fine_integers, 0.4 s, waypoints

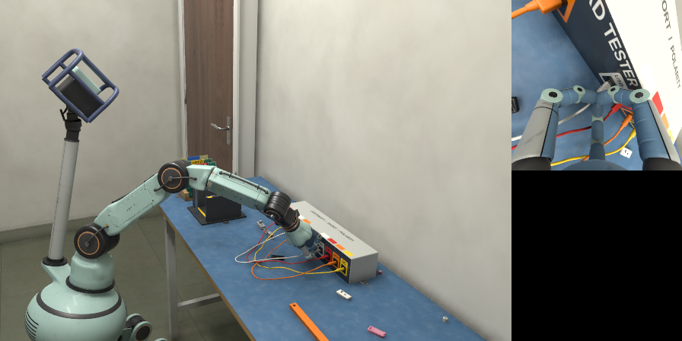R 537 -511 841, 58 -14 -80, 14 -95 27, 0, tips 0 -8 133, 5 3 132, -7 6 134. Base. Camera -593 -1482 1669, 62 71 -34, 75 -66 2
53702,-51115,84101,27683,3262,8723,0,0,-774,13337,539,326,13179,-719,573,13408,0,0,0

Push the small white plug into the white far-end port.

55132,-51468,83892,27685,3309,8739,2147,0,1337,11445,-1857,-1067,10587,1888,-1118,10414,9,-4,3
